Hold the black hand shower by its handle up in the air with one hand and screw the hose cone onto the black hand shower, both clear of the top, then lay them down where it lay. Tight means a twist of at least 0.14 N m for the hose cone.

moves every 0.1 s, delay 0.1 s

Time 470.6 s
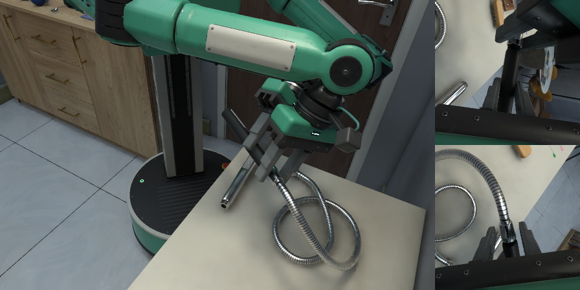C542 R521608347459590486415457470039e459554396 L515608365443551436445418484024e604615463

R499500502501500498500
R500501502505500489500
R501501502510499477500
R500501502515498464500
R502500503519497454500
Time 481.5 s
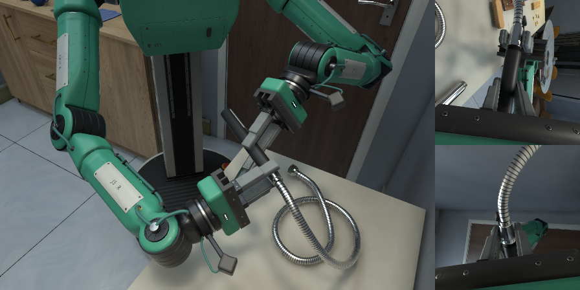C542 R525605350585470543530595505023e420623399 L514608365443551436444418485024e604615463

R501500503486499531500
R500501503483501537500e479452475
R500502503482502540500
R499502502482503542500
R499503502482503542500
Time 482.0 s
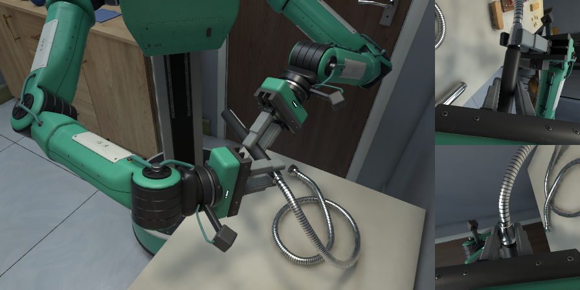C542 R525607350586530542476595482024e410603389 L515607365443550435445418485024e604616464

R498503501482503542500
R497502501483503542500
R496501501483503541500
R496501500482504541500
R495501500482504542500
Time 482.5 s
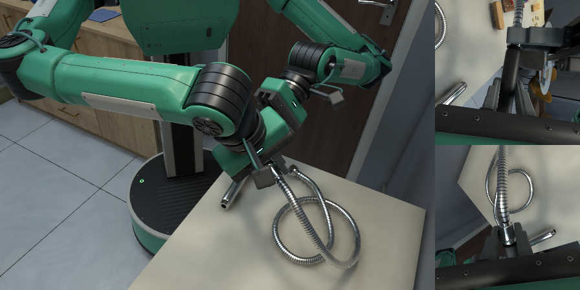C542 R524609349540590519418544462024e420569383 L515608365444551435445418484024e604616464

R495500500482504542500
R495499500483503541500
R494497500486504535500
R494497500490504526515
R495497501495502514500
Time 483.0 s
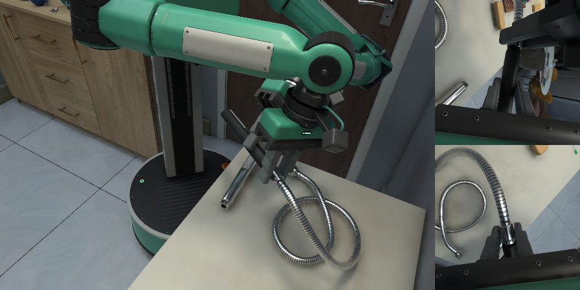C542 R522609348470595490411468466024e453553393 L515608365444551435445418484024e604615463

R496498501498501505500
hold
hold
hold
hold
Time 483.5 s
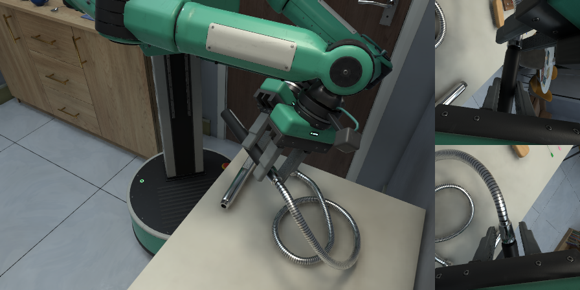C542 R520608347458590486415456470039e460553396 L514608365443551436444418484023e604615463

R499499502
hold
R498500502501500498500
R499501502505500489500
R500502502511500477500
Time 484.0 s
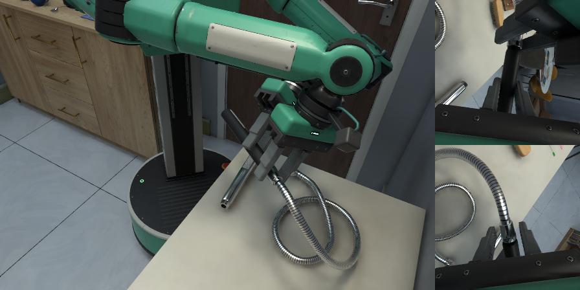C542 R521608348460591487414458470039e459553396 L515608365443551436445418484023e604615463

R500502502516499464500
R502501503518498455500
R503498503519497451500
R505496503520497450500
R505495503520497449500
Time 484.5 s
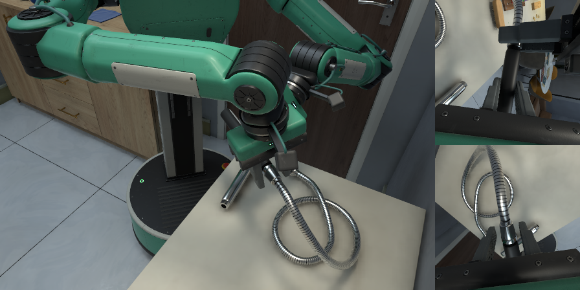C542 R523609349529595515412532464039e428563384 L514608365443551436444418484023e604615463

R504494503520497450500
R502494502520498450500
R502493502520498450500
R501493501520498450500
R500494501519498451500
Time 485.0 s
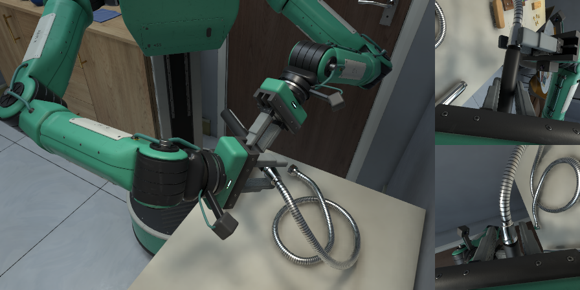C542 R525607350586530541475595485039e408599387 L514608365443551436444418484023e604615463

R499495500516498458500
R498496501512499467481
R499497502507500481500
hold
R499498501
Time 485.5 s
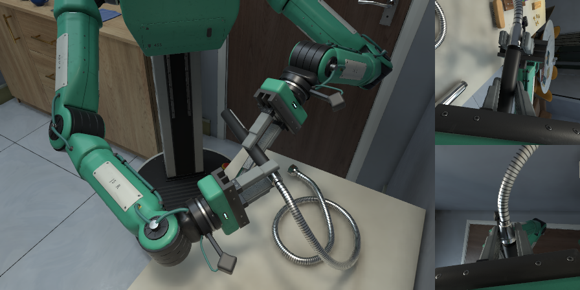C542 R525605350586471543530595505024e419623399 L514608365443551436444418484024e604615463

R499499501499500501500
R500499501496499510500
R501500502491499520500
R501500503486500531500
R500501503483501538500
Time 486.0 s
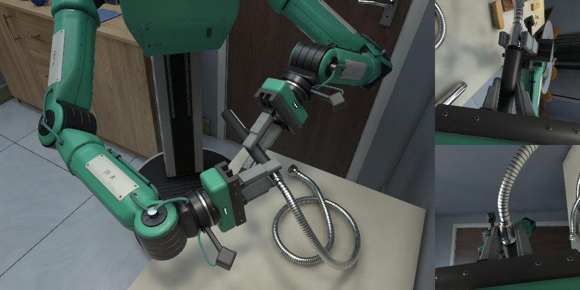C542 R525606350589492545511599497024e416618396 L515608365443551435445418485024e604615464

R500502503482502541500
R499503502482503541500
R499503501482503541500
R498503501483503541500e524438488
R497502501483503541500
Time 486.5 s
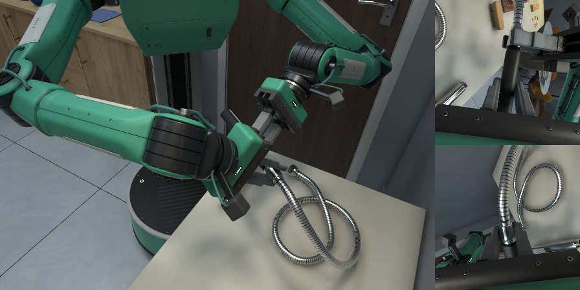C542 R525608350568566532442575469024e409588384 L515608365444550435445418485024e604616464

R497502501483503541500
R496501500482503541500
R496501500482503542500
R496500500482504542500
R496499500483504540500
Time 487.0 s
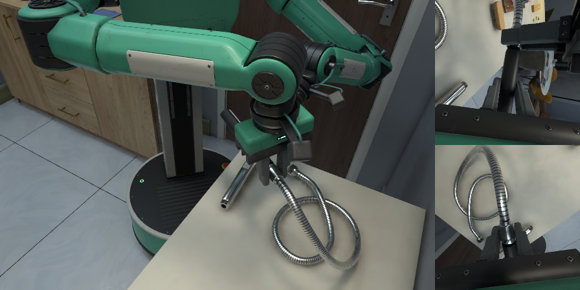C542 R522609349503600502408504461024e432559385 L515608365444551435445418484024e604616463

R495498500486504534500
R495497501491504525514
R495498501496502514500
R497499502
R498500502500500501500
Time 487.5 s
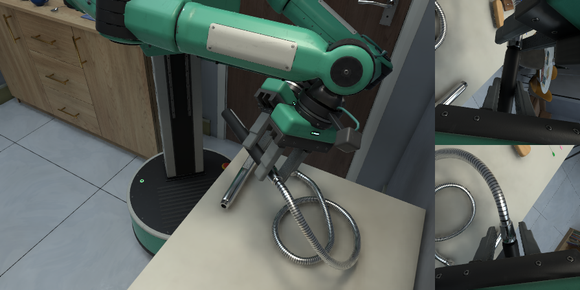C542 R521608348458590486415456470038e459554396 L515608365443551436445418484024e604615463

R499500503501500498500
R500501503505500488500
R500501502510500476500
R500501502515499464500
R502500503519497455500
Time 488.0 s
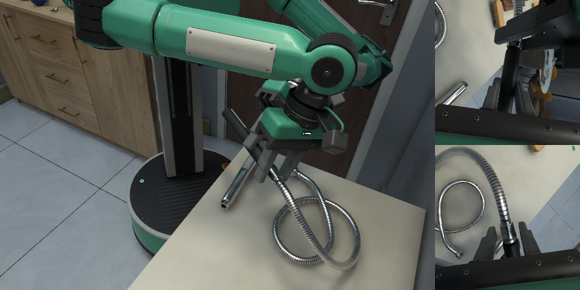C542 R521609348473596492410472467038e451554392 L515608365443551436445418484024e604615463

R504498503520497451500
R505497503520497450500
R505496504520497450500
R504494503520497449500
R503493502520498450500
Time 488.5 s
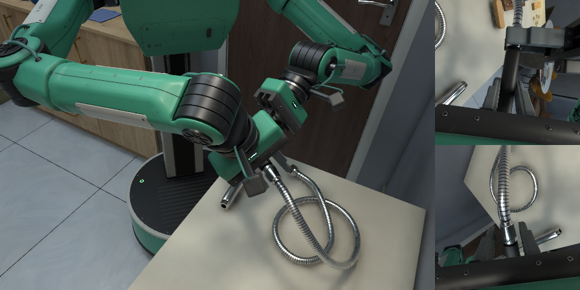C542 R524609350559576528431565469038e415576383 L514608365443551436444418484024e604615463

R502493502520498450500
R500493501520498450500
R499494501519498451500
R499495500516498458500
R499496501513499467482
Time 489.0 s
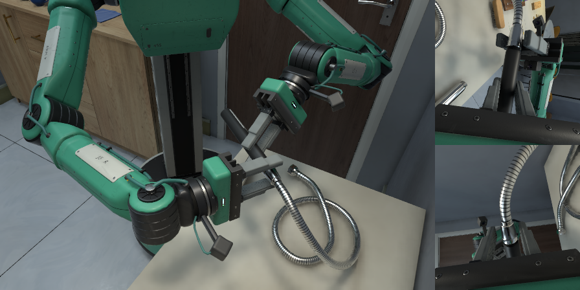C542 R525606350590495544507600497038e411614393 L514608365443551436444418484024e604615463

R499497501507499481500
R498499501503500492500
R498498501
R499499501499500501500
R500499502495500510496
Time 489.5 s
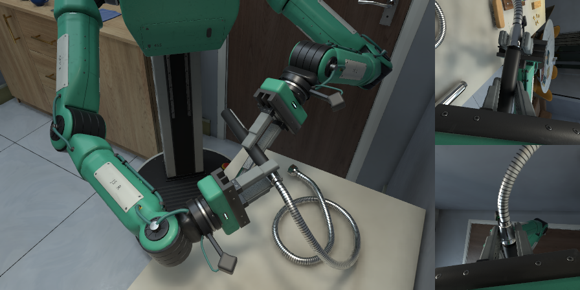C542 R525605350585471543530595505024e420623400 L514608365443551436444418485024e604615463

R500500502491500520500
R500500503486500531500
R501501503483500538500
R500502503482501541500
R499503502482503541500
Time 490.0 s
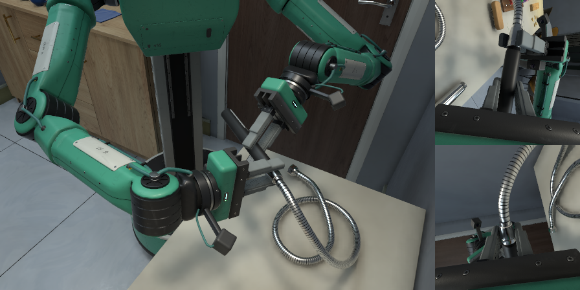C542 R525606350589515544490599488024e410609391 L515607365443550435445418485024e604616464

R499503501482503541500
R498503501482503542500
R497502501482503542500
R497502501482504542500
R496501501482504542500
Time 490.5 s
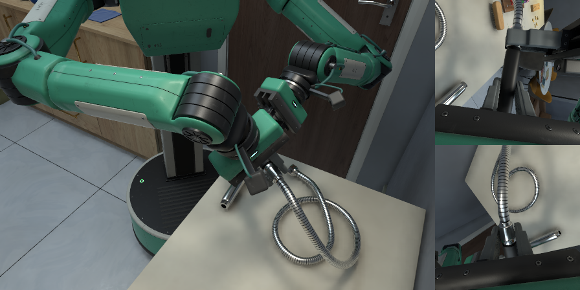C542 R524609349546586521422551463024e415575383 L515608365444550435445418485024e604616464

R496500500483504542500
R495499500483503541500
R495499500483503540500
R495498501486504534500
R495497501490504526515
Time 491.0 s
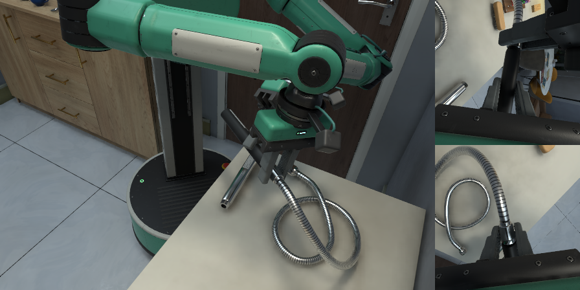C542 R522609348475596491410474465024e447553390 L515608365444551435445418484024e604616463

R496497501495502514500
hold
hold
hold
hold
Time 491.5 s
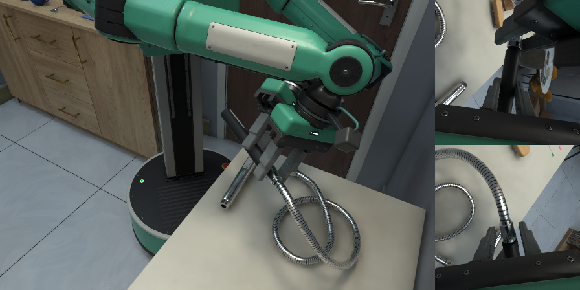C542 R520608348458590486415456470039e459553396 L514608365443551436444418484023e604615463

hold
hold
hold
R498501502505501489500
R499502502510500476500
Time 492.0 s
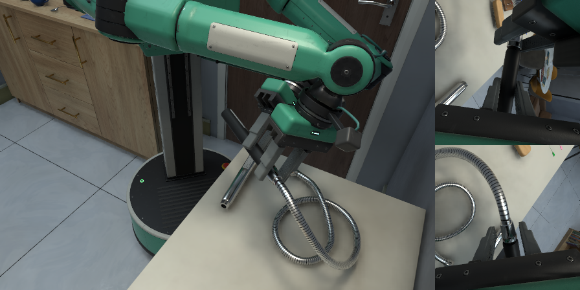C542 R521609348459590487415457469039e460553396 L515608365443551436445418484024e604615463

R499501501515499463500
R501500502518498455500
R503498503520497452500
R505496504520497451500
R505495504520497450500
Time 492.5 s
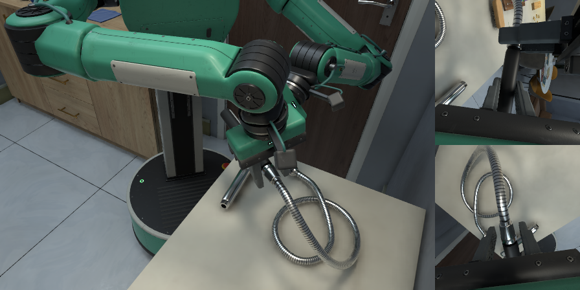C542 R523610349528595514412531464039e428562384 L514608365443551436444418484023e604615463

R503494503520497450500
R502494502520497450500
R502493501520498450500
R501493501519498450500
R500494500519498451500
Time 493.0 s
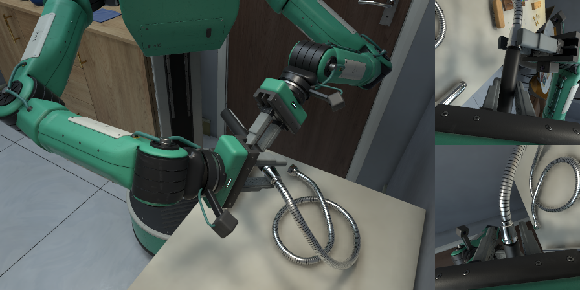C542 R525607350586531540474595484039e407598387 L514608365443551436444418484024e604615463

R499495500516498458500
R498496501513499467481
R498496501507500482500
R498499501503500493500
R498498501
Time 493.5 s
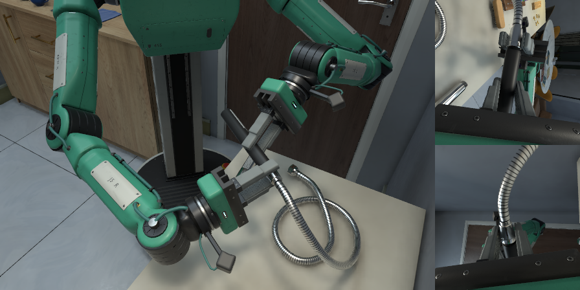C542 R525605350586473543528596504024e418623399 L514608365443551436444418484024e604615463

R499499501499500501500
R500499502495500510500
R501500502491500520500
R501500503486500530500
R500501503483500537500
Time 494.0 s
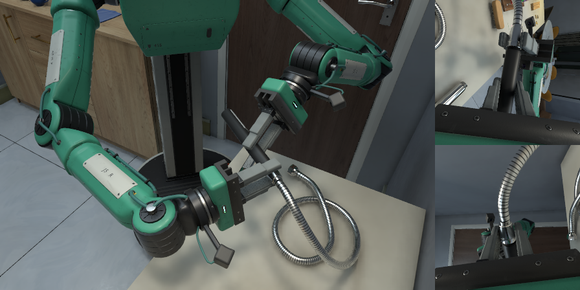C542 R525606350589493544509599496024e414618396 L515608365443551435445418485024e604616463

R500502503482502541500
R499503502483503541500
R498503502483503541500
R498503501483503542500e525437489
R497503501482503542500
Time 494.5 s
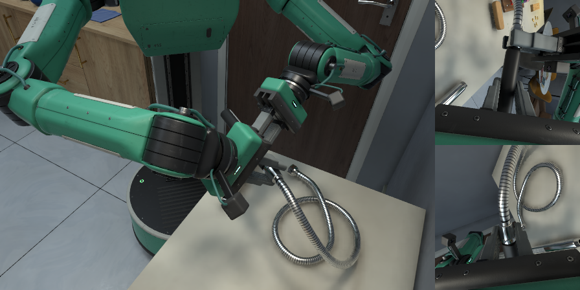C542 R524608350568566531441575470024e409587384 L515607365443550435445418485024e604616464

R497502501482503542500
R496502500483504541500
R496501500483504541500
R495500500483504541500
R495499500484504540500
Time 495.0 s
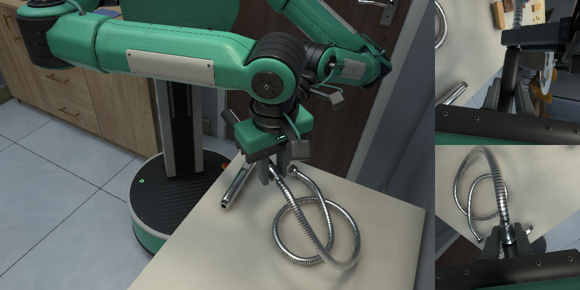C542 R522609349503600502408504462024e432559385 L515608365444551435445418484024e604616464

R494498500486504534500
R495497501490503526515
R495498501495502514500
R497499502499501505500
hold
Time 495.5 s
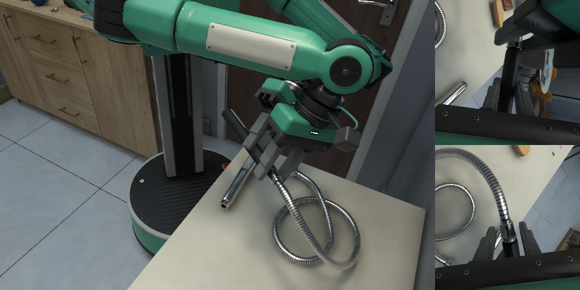C542 R520608348458590486415456471039e459553396 L515608365443551436445418484024e604615463

R499500503501500498500
R501501503505500488500
R501502502510500477500
R500501502515499464500
R502500503518497455500
